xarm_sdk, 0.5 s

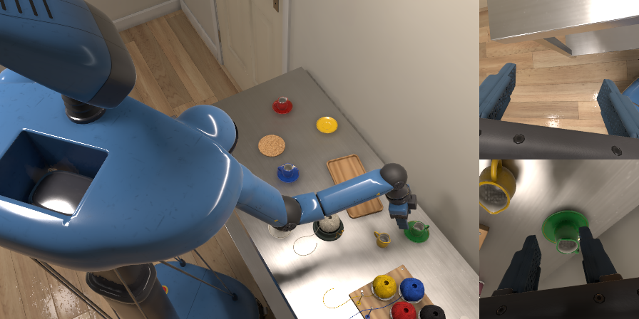R 361 -695 88, 1 -34 -94, 100 2 0, 45. L 431 130 91, 48 -16 -87, -80 -49 -35, 94. Base. Camera -436 -522 1441, 52 24 -82, 33 -94 -6
right.set_servo_cartesian([361.3, -695.2, 87.6, 179.7, 19.7, 91.3])
right.set_gripper_position(410)
left.set_servo_cartesian([431.1, 129.6, 91.0, -157.9, -21.0, -66.7])
left.set_gripper_position(850)
base.move(0.0, 0.0, 0.0)

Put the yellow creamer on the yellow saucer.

right.set_servo_cartesian([336.6, -617.4, 79.9, 180.5, 20.8, 67.9])
left.set_servo_cartesian([431.2, 129.4, 91.1, -157.9, -21.0, -66.8])
base.move(0.1, 0.1, 0.0)
